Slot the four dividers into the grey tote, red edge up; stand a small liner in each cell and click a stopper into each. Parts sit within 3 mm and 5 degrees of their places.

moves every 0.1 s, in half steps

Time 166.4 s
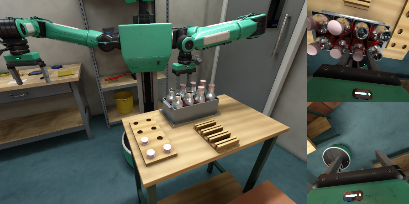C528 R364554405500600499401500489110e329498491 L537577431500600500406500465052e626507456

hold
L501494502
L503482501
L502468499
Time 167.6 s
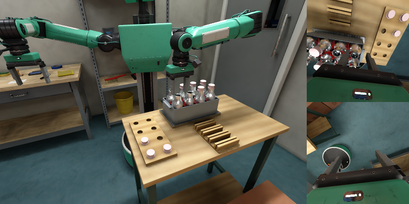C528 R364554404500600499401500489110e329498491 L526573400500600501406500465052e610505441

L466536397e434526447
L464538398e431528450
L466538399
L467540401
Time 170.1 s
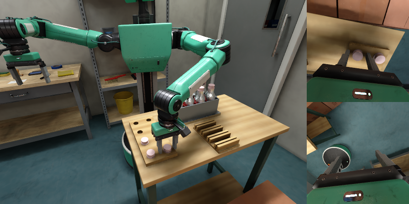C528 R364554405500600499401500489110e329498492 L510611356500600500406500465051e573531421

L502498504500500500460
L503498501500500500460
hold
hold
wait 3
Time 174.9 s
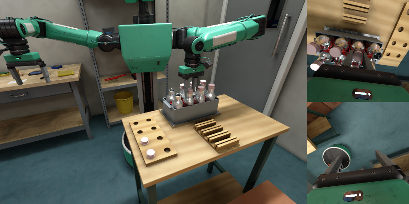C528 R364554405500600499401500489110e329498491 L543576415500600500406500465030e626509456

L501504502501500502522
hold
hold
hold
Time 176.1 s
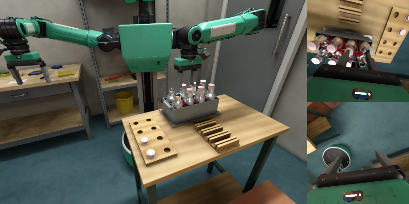C528 R364554405500600499401500489110e329498491 L535566408500600500406500465052e618503449

L429540436
L429550438
L430552440
L430554440
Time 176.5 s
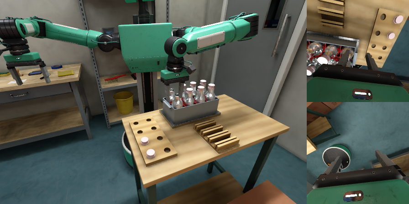C528 R364554404500600499401500489110e329498491 L519576395500600501406500465052e602508435

L429554438e417530448
L431554437e415530454
L431554437
L432554439
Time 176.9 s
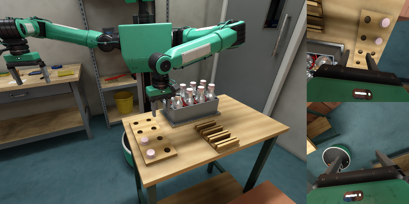C528 R364554405500600499401500489110e329498491 L503588381500600501406500465052e584515425

L433552441
L440546446
L449540455
L465526468
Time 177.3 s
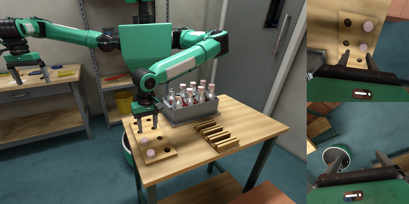C528 R364554404500600499401500489110e329498492 L490598370500600501406500465052e566523420

L480516481
L494506492
L500502500
hold
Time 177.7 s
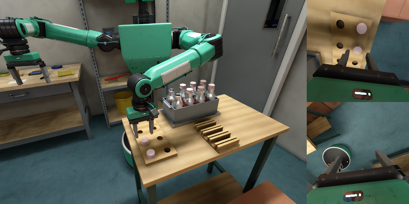C528 R364554405500600499401500489110e329498492 L487601367499600501406500465052e562525419

hold
hold
L503508501
L503520501497500499500
L503536503
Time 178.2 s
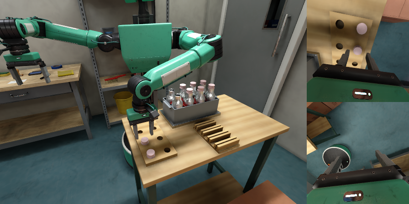C528 R364554405500600499401500489110e329498492 L487603367500600500406500465052e562526419

L502542504
L501536502
L501524502
hold
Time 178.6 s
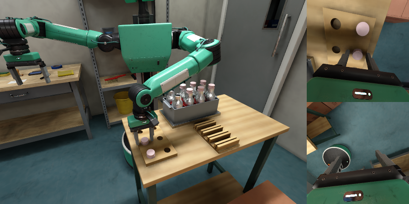C528 R364554404500600499401500489110e329498492 L487611367500600500406500465052e561530419

hold
L503498501500500500460
L503498501500500500460
L501498502500500500460
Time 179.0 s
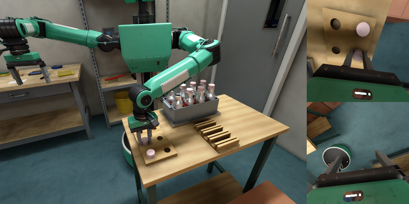C528 R364554405500600499401500489110e329498492 L487611367500600500406500465031e561531419

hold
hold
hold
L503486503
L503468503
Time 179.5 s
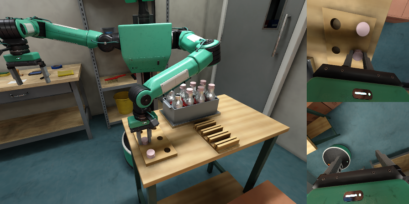C528 R364554404500600499401500489110e329498492 L487610367500600500406500465030e561530419

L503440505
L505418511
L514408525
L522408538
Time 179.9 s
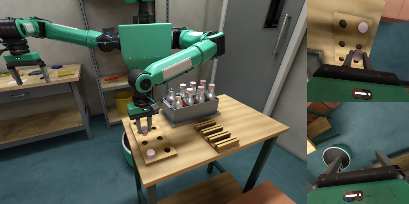C528 R364554405500600499401500489110e329498492 L488595369500600499406500465031e566521420

L531418554e551444514
L540430567
L545444578
L548456584
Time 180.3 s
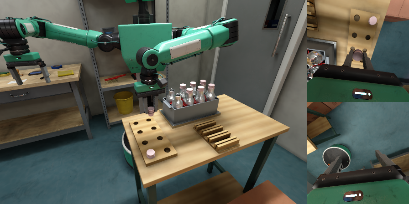C528 R364554405500600499401500489110e329498491 L496580382500600499406500465030e579510424

L552466588
L553474590
L554476592
L554476592e564480539
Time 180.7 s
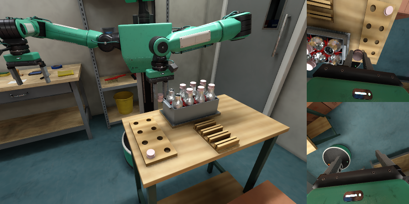C528 R364554405500600499401500489110e329498491 L507573401500600499406499465029e595505431

L553476590e561480540
L551478587e557482542
L545480578
L537484566
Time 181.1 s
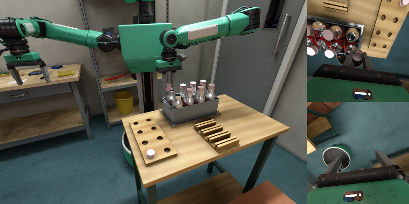C528 R364554405500600499401500489110e329499491 L517569418500600499406500465029e608501440

L528488546
L517494527
L509496514
hold
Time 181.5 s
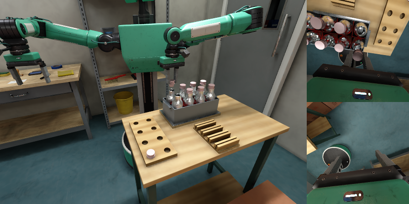C528 R364554405500600499401500489110e329498491 L521567425500600499406500465029e612500444

hold
hold
hold
L501512502
L503526501
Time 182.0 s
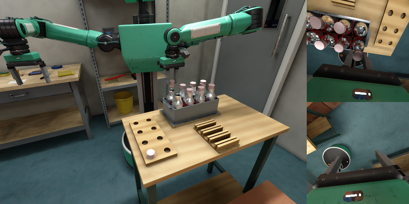C528 R364554405500600499401500489110e329498491 L521569425500600500406500465029e612501444

L503534501
L502534499
L501532502
L502532504
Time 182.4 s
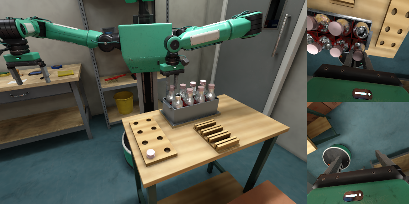C528 R364554405500600499401500489110e329498491 L521576425500600499406500465029e612505442

L501526502
L503528503
L503530503
L503528503
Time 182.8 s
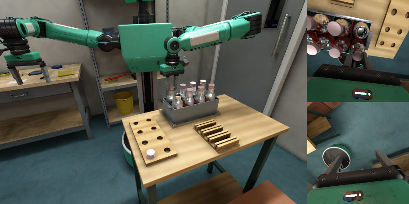C528 R364554405500600499401500489110e329498491 L521576425500600499406500465030e612506442

L503516503e497502497
L503506503
L503502503
hold
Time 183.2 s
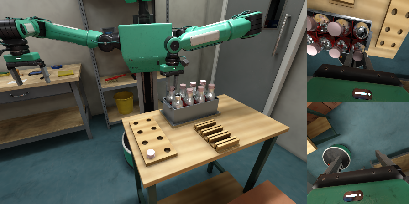C528 R364554404500600500401500489110e329498491 L521576424500600499406500465029e612505442

hold
hold
L502502504502500499522
hold
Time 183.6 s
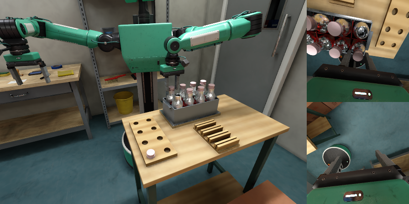C528 R364554405500600499401500489110e329498491 L522577425500600500406500465051e612505442

L501500502500500500500
hold
L502496504
L502484504
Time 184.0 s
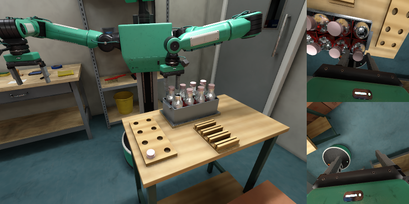C528 R364554405500600499401500489110e329498491 L522576425500600500406500465051e612505442

L502468499
L497452488
L491448471
L480472443
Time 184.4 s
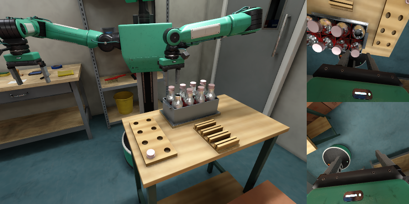C528 R364554405500600499401500489110e329498491 L520567420500600499406500465051e611502442

L471502419e455504466
L467530405e445516457
L466542403e445526457
L467548405e440532457
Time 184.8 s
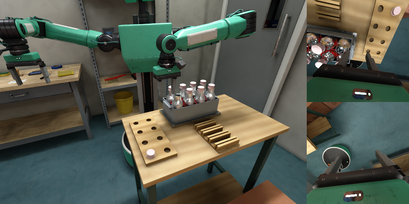C528 R364554404500600499401500489110e329498491 L512574400500600500406500465051e600504434

L469550409
L469552409
L468552407
L465552406
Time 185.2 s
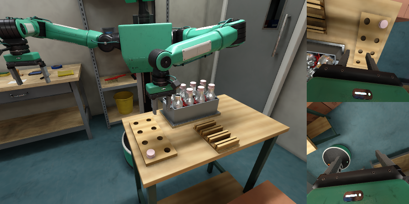C528 R364554405500600499401500489110e329498491 L505585379500600501406501465051e587512426

L465552406
L467552405498500501500
L469550409
L473546418
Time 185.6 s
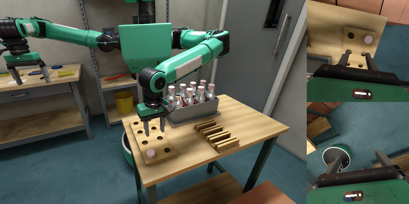C528 R364554404500600499401500489110e329498492 L497596360500600501406500465051e569522420

L476540429
L483528448
L490516469
L497506488
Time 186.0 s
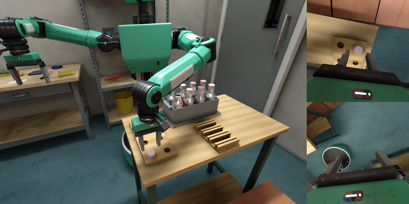C528 R364554404500600499401500489110e329498492 L494601350500600501406500465051e556528419

hold
hold
hold
hold
L501508502
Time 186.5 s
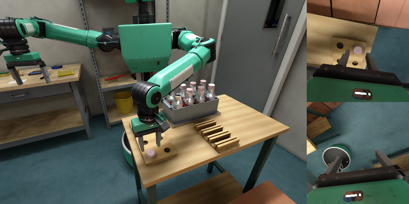C528 R364554405500600499401500489110e329498492 L494602350500600500406500465051e555528418

L503518501
L503532501
L501540502
L501536502
